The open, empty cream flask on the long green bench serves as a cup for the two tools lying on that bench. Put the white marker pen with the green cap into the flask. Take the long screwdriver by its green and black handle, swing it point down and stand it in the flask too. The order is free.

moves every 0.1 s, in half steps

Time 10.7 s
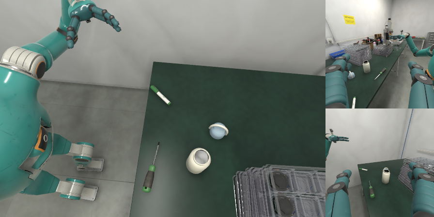C563 R473609221552507585585488449126t500425646i512574647m488574647e402669171 L449602365544507410411512457126t500575645i512426647m488426647e387662431

Lt500499500i500501500m500501500
L508506499502500500500t500491500i500509500m500509500
L523518498504498503500t500488500i500512500m500512500
L543534497509498508500t500489500i500511500m500511500
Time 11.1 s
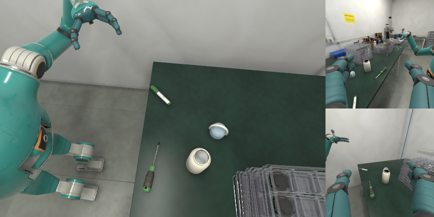C563 R473609221552507585585488449126t500425646i512574647m488574647e402669171 L452604365544509411411511457112t500565646i512436647m488436647e388662431

L563550497514496511500t500492500i500511500m500511500
L572558496518494513500t500493500i500511500m500511500
L574560495521494518500t500494500i500511500m500511500
L570558496525494521500t500494500i500511500m500511500
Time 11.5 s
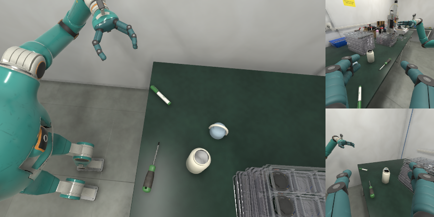C563 R473609221552507585585488449126t500425646i512574647m488574647e402669171 L467617364545527415411507455091t500557646i512449647m488449647e391655434

L566556495527492519500t500494500i500511500m500511500e519430518
L560554494527492519500t500493500i500511500m500511500
L556552496527492521500t500492500i500511500m500511500
L554548495529490521500t500491500i500510500m500510500
